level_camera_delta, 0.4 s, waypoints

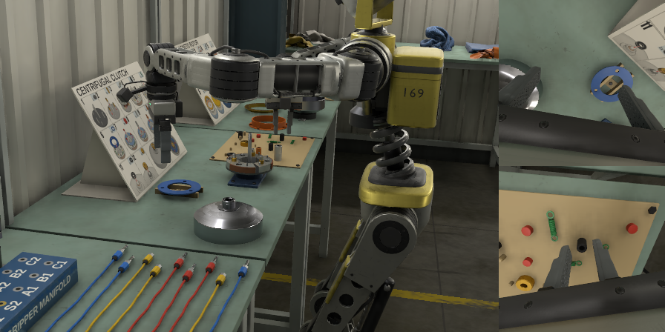R 119 525 2003, 0 100 0, 100 0 8, 31. L -186 424 1414, 0 100 0, -25 0 97, 110. Base. Camera 560, 1 31 95, 100 -3 0

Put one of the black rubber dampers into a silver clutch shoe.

R500506500499499500500 L500500500 B500500500
